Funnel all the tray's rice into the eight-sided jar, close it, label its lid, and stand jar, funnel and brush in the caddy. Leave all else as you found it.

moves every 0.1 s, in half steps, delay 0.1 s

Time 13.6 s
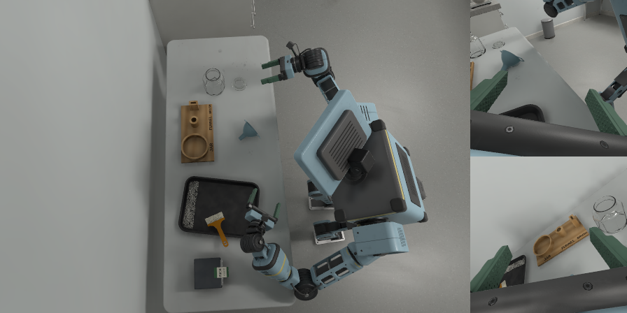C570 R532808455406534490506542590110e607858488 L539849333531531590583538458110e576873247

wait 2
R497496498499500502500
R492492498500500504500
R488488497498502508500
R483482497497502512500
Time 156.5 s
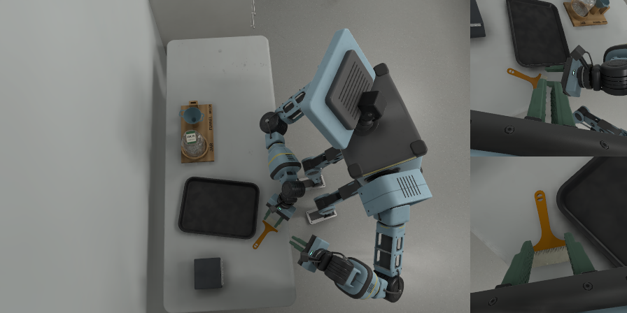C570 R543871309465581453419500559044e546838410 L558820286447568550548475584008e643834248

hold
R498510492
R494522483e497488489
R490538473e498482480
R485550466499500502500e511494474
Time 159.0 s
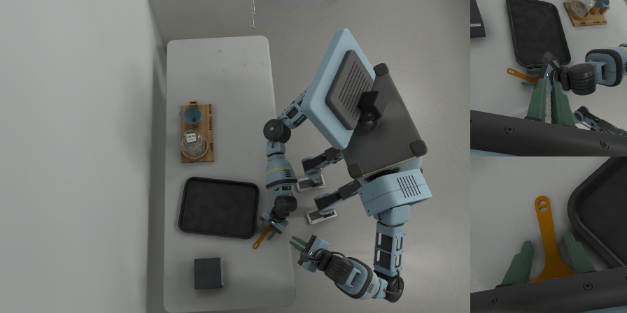C570 R537887297465580452419500559037e549835400 L558820286447568550548475584008e643834248

R497500501500500500470
hold
hold
hold
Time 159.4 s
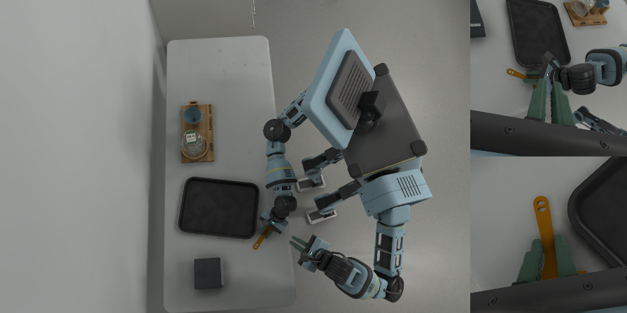C570 R537887297465580452419500559018e549835400 L558820286447568550548475584008e643834248

hold
R500488500
R500474500500502500500
R500454504499508495500
R504438509497514486500
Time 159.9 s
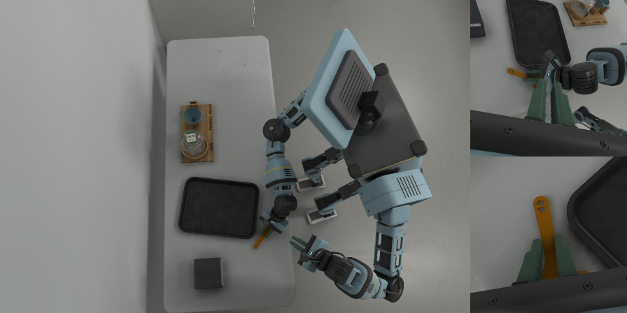C570 R537883297465580452420501560018e548833401 L558820286447568550548475584008e643834248

R503428514493518480500
R506428517493522477500
R506426517493524477500
R506426517493524477500
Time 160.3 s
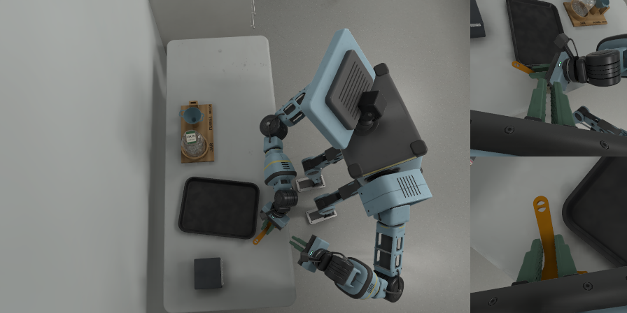C570 R538867301470583453431516571018e544830403 L558820286447568550548475584008e643834248

R507428520493524477500
R507428520491524476500
R505428519491524476500
R505428519493524477500
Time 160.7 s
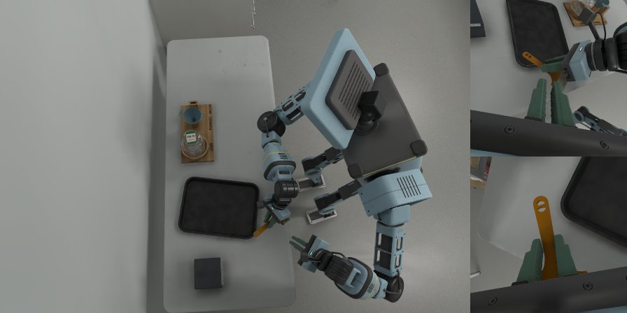C570 R540851305477585452450532580018e542827405 L558820286447568550548475584008e643834248

R506432517494522478500
R506440513495520481500
R504458509497514486500
R501474505498508492500
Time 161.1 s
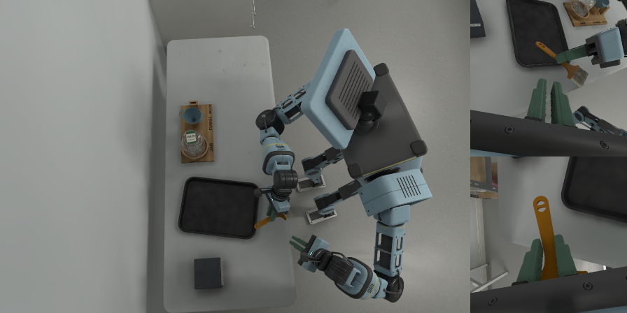C570 R541837309483586452469542585018e541824404 L558820286447568550548475584008e643834248

R501488503498504496500
hold
hold
hold
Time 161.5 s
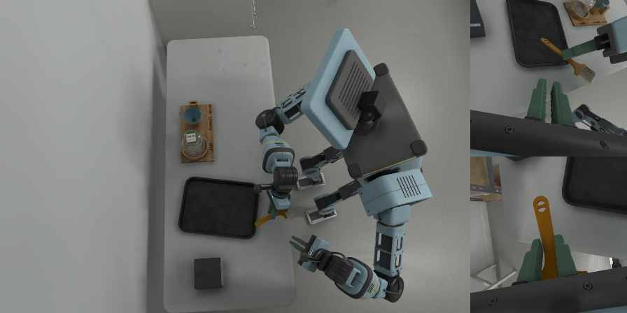C570 R541834309484586451472544585018e540824404 L558820286447568550548475584008e643834248

B500498500
B500494502
B499487504
B498481506
B498475508
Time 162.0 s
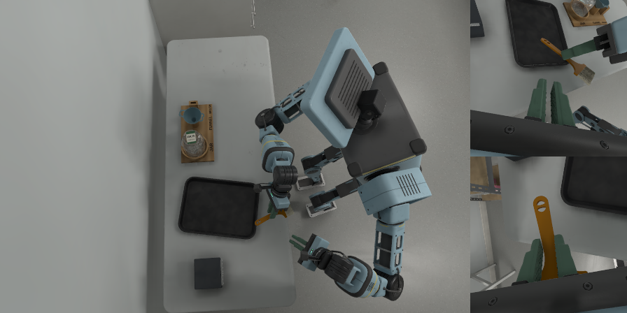C570 R541835312484586451471544585018e539824408 L558820289446568550547475585008e644834253

B498471509
B498468510
B498467510
B498467510
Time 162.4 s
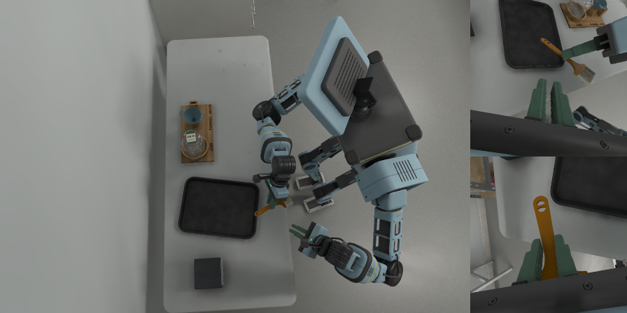C570 R540834323486586450469544584018e536824419 L558820300445568548545475586008e645834267

B498469510
B498472509
B499476508
B499481506
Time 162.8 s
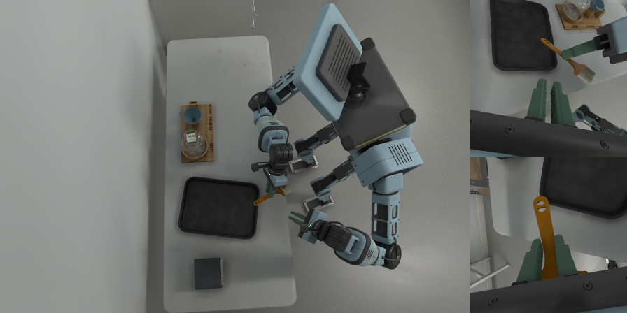C570 R539834333487586450467544583018e532824428 L558820311443568546542476587008e645834279

B499487504
B499493502
hold
hold
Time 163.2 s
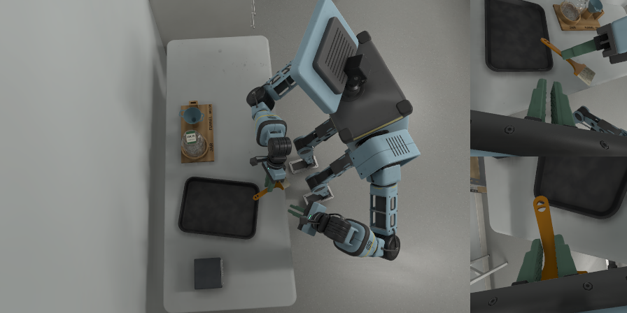C570 R539834337488586450466544583018e531824431 L558820315443568546541476588008e645834283

hold
hold
hold
R494500510499502497500 L492502509
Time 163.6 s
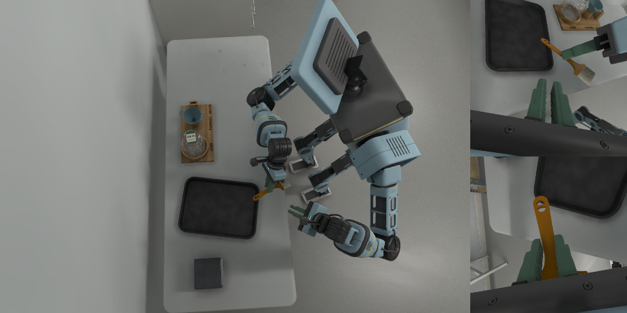C570 R539834337488586450466544583018e531824431 L558820314443568546541475588008e645834283

R485500521498506492500 L483504520498496499500
R470498543497512486500 L468506539496494500500
R459496562495518481500 L454508554494492499500
R452496574494522478500 L443510564492490498500e427496498
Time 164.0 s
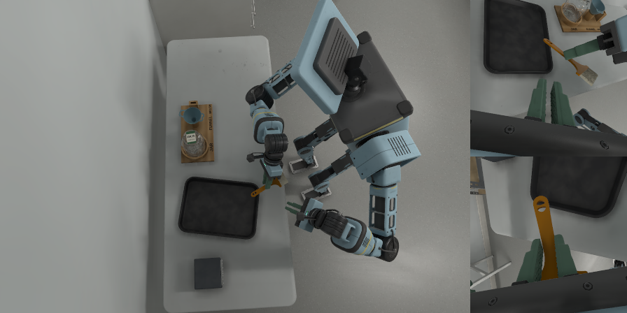C570 R534834344491585449475548584018e528828439 L552821321442570542538477590008e639832281

R447496578495524476500 L439510571491490499500e406506509
R445496577494524475500 L437510574491488499500e394510521
R444496578494524475500 L437510574492488498500
R444494578495524476500 L436510573492490498500
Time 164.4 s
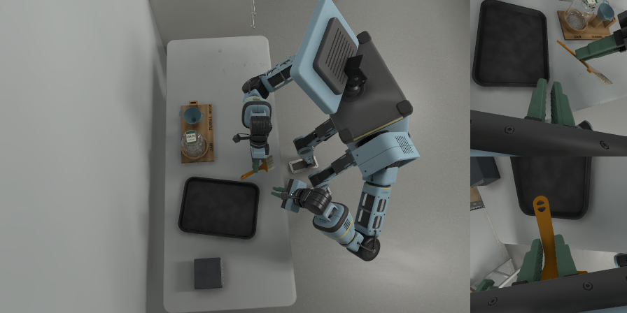C570 R522833361497584446500554584018e526834455 L539823337440573533530483594008e616834286

R445494577496524475500 L436512573491490499500
R443496576495524474500 L437512572491490499500
R442496577494524475500 L437510572491488499500
R442496577494524475500 L437510574492488498500
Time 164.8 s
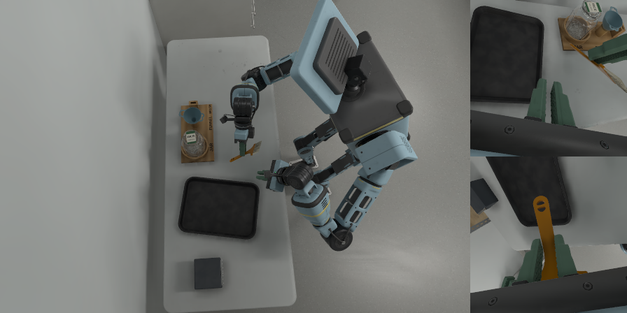C570 R510832378503582442526555579018e525837469 L525826353439576523522489597008e594834297

R442498577494524475500e506512552 L437510574492490498500
R444500578495524476500e502502559 L437510572491490499500e426470554
R445500577495524476500e498488571 L439510571491490499500e431452545
R442498577494526475500 L442510566491490499500e440452546
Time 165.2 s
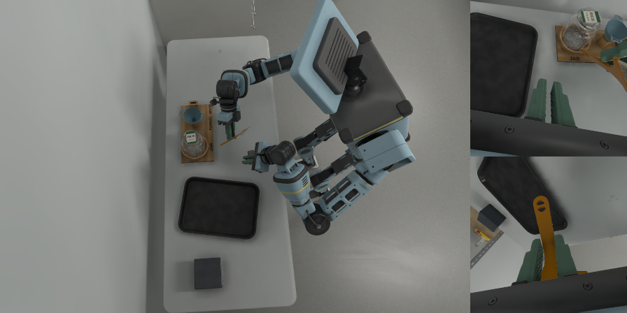C570 R497832396507578438550551570018e525837483 L510828370438578512514496599008e577828310

R442500577494526475500 L449510558494490499500e452466550
R443504576494524475500 L464506541e466476538
R441506576494524475500 L479502524497498501500e482482519
R443508576495524476500 L492502509e490490508
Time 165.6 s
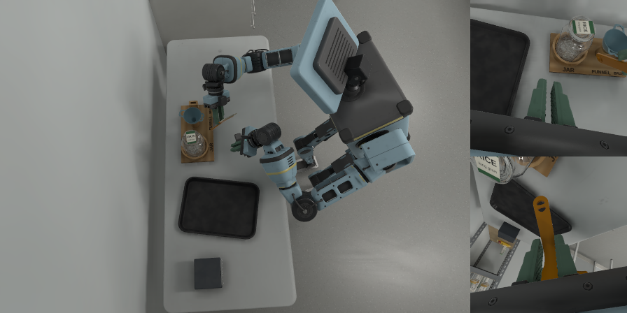C570 R484832413509573432571543556018e527836493 L501830381438579505508500600008e569821319

R443508576495524476500 Le497496501
R443514576494526475500 L500502500
R443514576495526476500
R443522576495524476500
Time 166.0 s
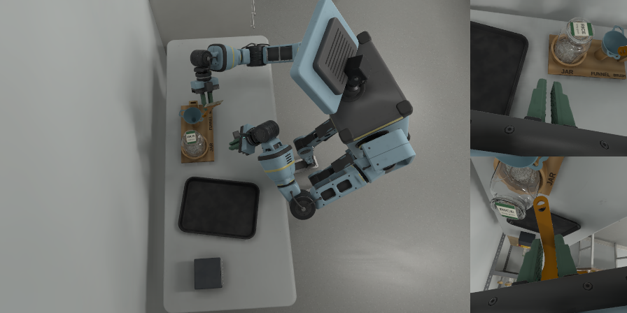C570 R471834430510568427587530539018e527834499 L500830382438578504508501600008e568821319

R445526572495524476500
R448534569494524475500
R449540567494526478500
R454546561494524478500
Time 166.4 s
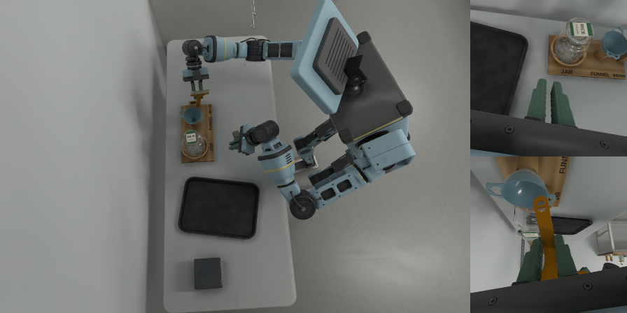C570 R459841446508562422597513521018e527830502 L500830382438578505508501600008e568821319

R459542553495520481500
R470530538498514487500
R482520522501510491500
R492510509
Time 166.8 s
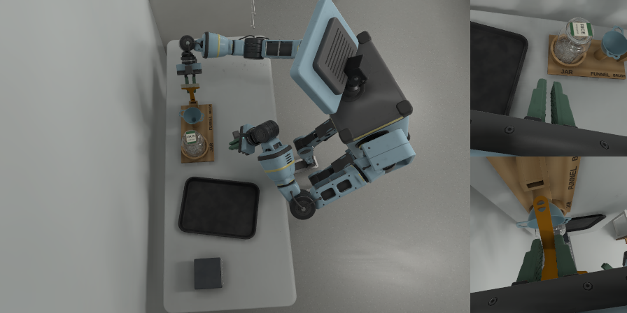C570 R451849456506559419600501508018e524827501 L500830382438578505508501600008e568821319

hold
hold
R501502498498498499500
R500506496
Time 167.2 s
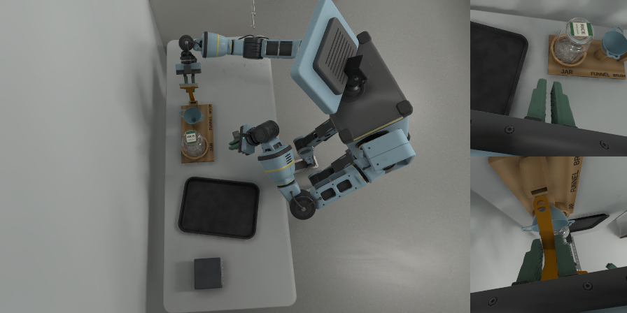C570 R451850457506559419600499507018e524826501 L500830382438578505508501600008e568821319

R500508496498500499500
R501508498
hold
R500502500
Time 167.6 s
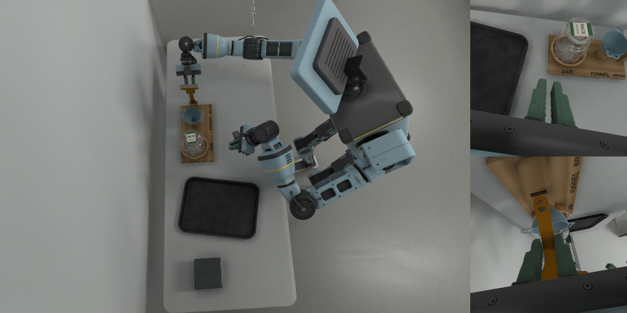C570 R451851456506558419600499507018e524827501 L500830382438578505508501600008e568821319

hold
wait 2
R500502500
R500504500
R500506500
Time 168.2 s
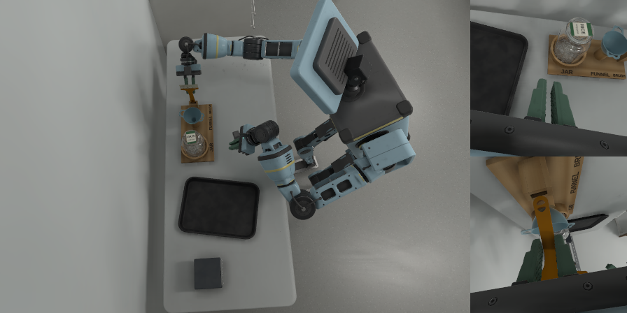C570 R451852456506558419600499507018e524827500 L500830382438578505508501600008e568821319

R500506500
R500506500
R500506500
R500506500
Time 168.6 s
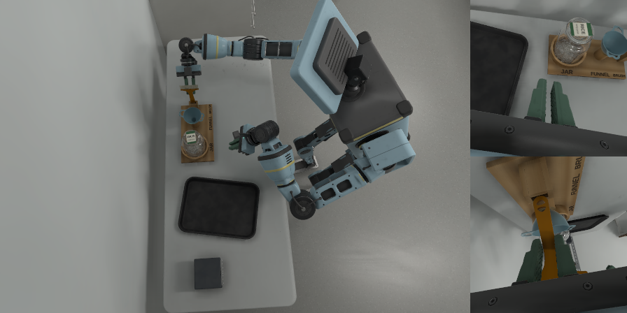C570 R451853456506558419600499507018e524827500 L500830382438578505508501600008e568821319

R500504500
R500502500
hold
hold
R500514500
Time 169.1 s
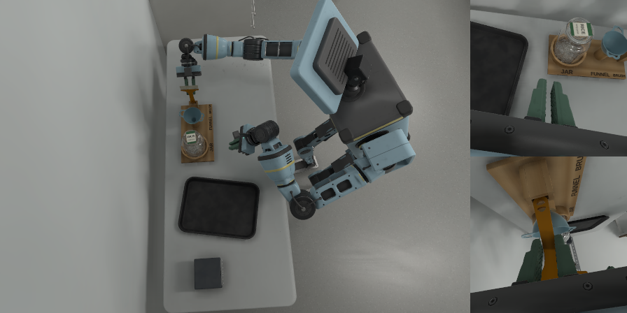C570 R451854456506558419600499507018e524827500 L500830382438578505508501600008e568821319

R500528500
R502544501
R501550503
R500544500
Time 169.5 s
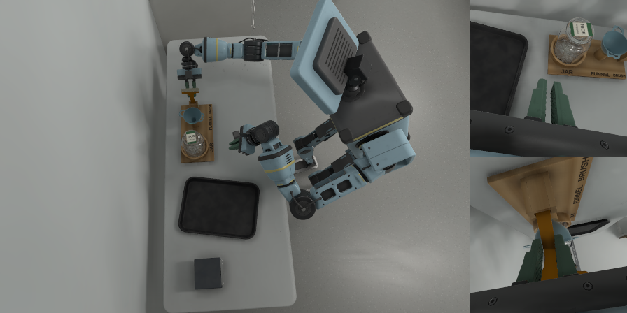C570 R451863456506558419600499507018e524829499 L500830382438578505508501600008e568821319

R500530500
R500516500
hold
hold
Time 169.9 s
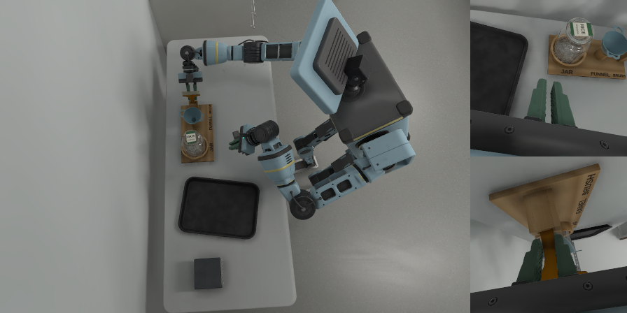C570 R451867456506558419600499507018e524829497 L500830382438578505508501600008e568821319

hold
R500498500500500500516
hold
hold
hold
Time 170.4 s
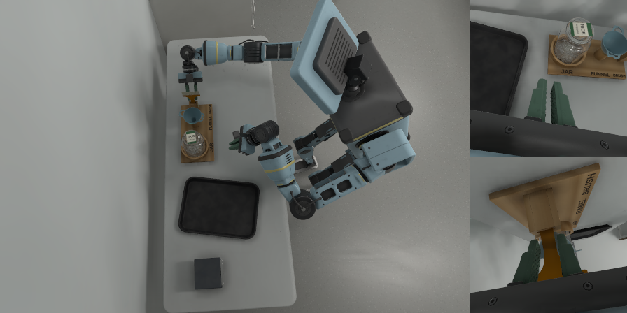C570 R451867456506558419600499507034e524829498 L500830382438578505508501600008e568821319

hold
hold
R498494511 L500500500500498500537
R498484522
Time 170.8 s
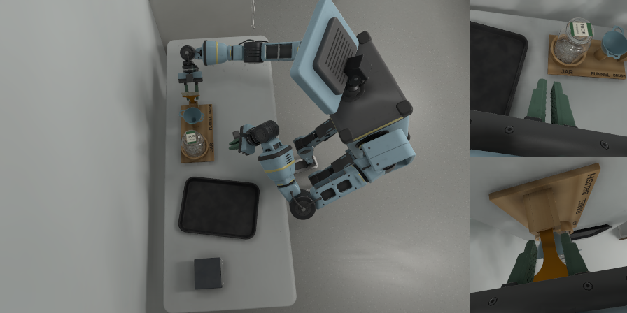C570 R451867456506558419600499507034e524829498 L500830382438578504508501600009e568821319

R503468539501498503500 L500500500
R510456550502496504500
R525450548506490510500e524508542
R544452535508486514500
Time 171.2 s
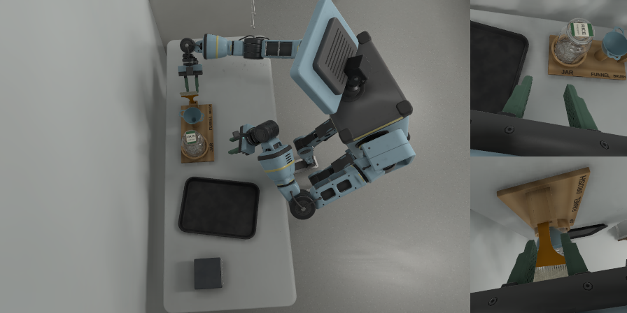C570 R452859465506560420600502509034e527828505 L500830382438578504507501600045e568821319

R558456532510484518500
R570458539512482519500
R578464544513480522500e562498588
R585470546513478522500
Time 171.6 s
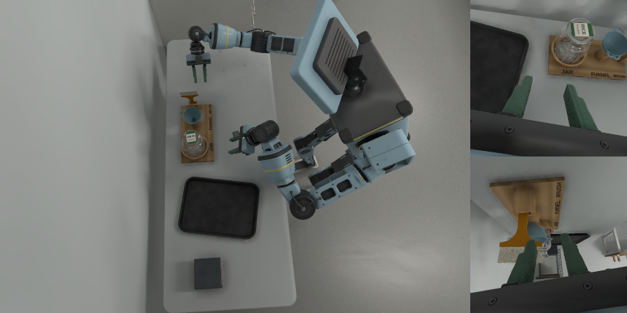C570 R466849474506568427596515522034e539831522 L500830382438578504507501600045e568821319

R586474547511478521500
R585478548511480521500
R582480546511480521500e573480564
R576480540510480518500e566486549
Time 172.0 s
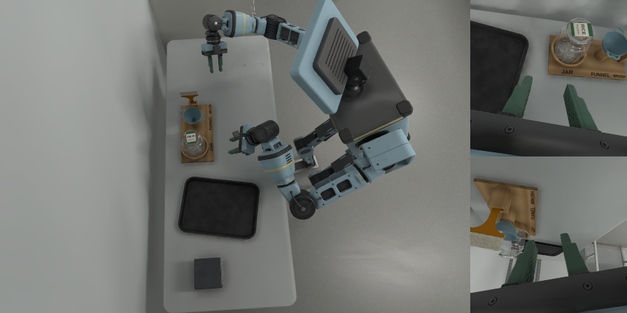C570 R485844484505576435588527538034e555827538 L500830382438578504507501600045e568821319

R561482534510484515500
R541488524506490510500
R521494515501494505500e522494513
R509498505
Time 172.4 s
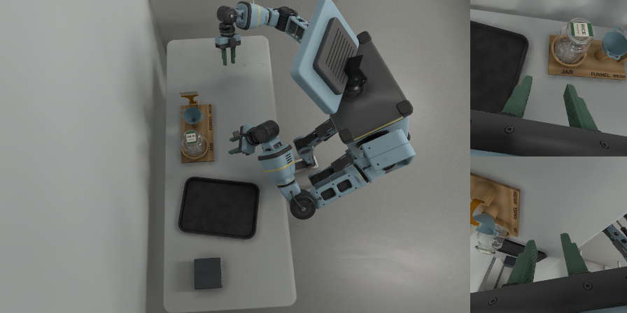C570 R497841491503580440581534548034e564826544 L500830382438578504507501600045e568821319

hold
R500500500
hold
hold
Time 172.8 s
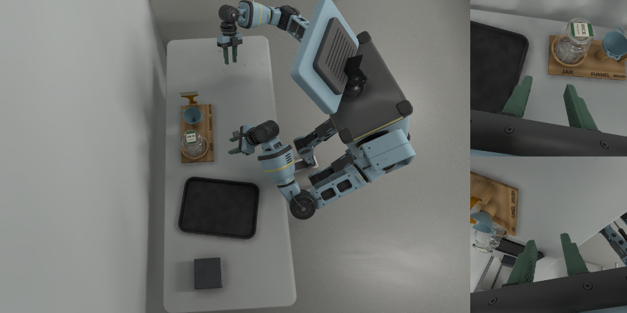C570 R497840491503580440580534549034e565825544 L500830382438578504507501600045e568821319

hold
hold
hold
hold
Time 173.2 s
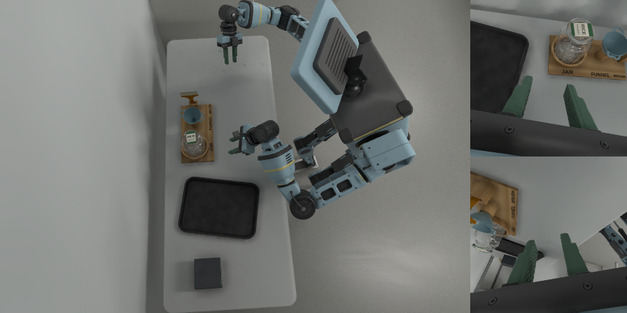C570 R497840491503580440580534549034e565825544 L500830382438578504507501600045e568821319

hold
hold
hold
hold
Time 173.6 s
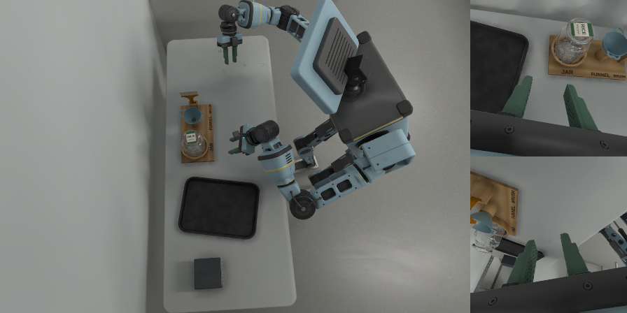C570 R497840491503580440580534549034e565825544 L500830382438578504507501600045e568821319

done
